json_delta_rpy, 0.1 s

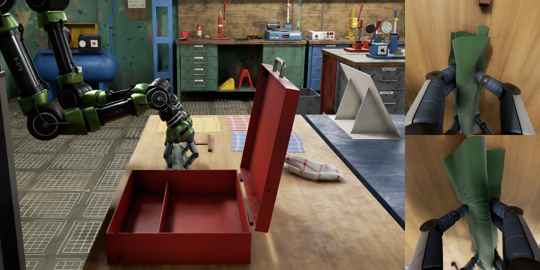R 572 -73 28, 0 0 -100, -100 0 0, 16, tips 0 -15 141, 12 17 146, -12 19 145. L 561 67 28, 0 0 -100, 100 0 0, 0, tips 0 7 139, 12 -9 143, -12 -12 144. Base. Camera 671 -1552 545, -2 96 -27, 100 2 0

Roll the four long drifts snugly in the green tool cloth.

{"right": {"position": {"x": 0.6, "y": -0.1, "z": 2.4}, "grip": 0.01}, "left": {"position": {"x": 0.8, "y": 0.3, "z": 2.6}, "index": {"index_x": 0.0, "index_y": 1.6, "index_z": -0.7}, "middle": {"middle_x": 0.0, "middle_y": 1.6, "middle_z": -0.5}}}
